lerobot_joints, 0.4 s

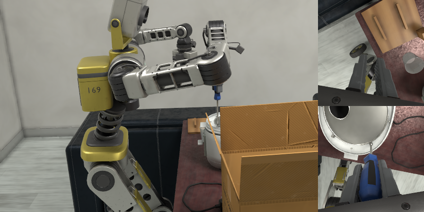R joints 103 28 -81 109 -73 100 -114, 363 -65 323, 0 2 -100, 30 -95 -2, 24. L joints 96 96 -87 127 96 -98 74, 290 390 243, -1 0 -100, 69 -73 0, 15. Torso joints 395. Base. Camera 128 -1618 817, 1 94 -33, 100 -4 -7
{"right_j1.pos": 103.0, "right_j2.pos": 28.5, "right_j3.pos": -80.7, "right_j4.pos": 109.5, "right_j5.pos": -73.5, "right_j6.pos": 99.6, "right_j7.pos": -114.1, "right_grip.pos": 22, "left_j1.pos": 96.4, "left_j2.pos": 96.3, "left_j3.pos": -86.7, "left_j4.pos": 126.9, "left_j5.pos": 95.6, "left_j6.pos": -98.5, "left_j7.pos": 74.5, "left_grip.pos": 13, "t1.pos": 395.3, "forward.pos": 0.0, "left.pos": 0.0, "turn_left.pos": 0.0}

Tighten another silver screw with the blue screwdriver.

{"right_j1.pos": 106.8, "right_j2.pos": 30.0, "right_j3.pos": -85.5, "right_j4.pos": 111.3, "right_j5.pos": -72.3, "right_j6.pos": 95.0, "right_j7.pos": -65.5, "right_grip.pos": 0, "left_j1.pos": 96.4, "left_j2.pos": 96.1, "left_j3.pos": -86.6, "left_j4.pos": 126.8, "left_j5.pos": 95.6, "left_j6.pos": -98.6, "left_j7.pos": 74.5, "left_grip.pos": 13, "t1.pos": 394.8, "forward.pos": 0.0, "left.pos": 0.0, "turn_left.pos": 0.0}
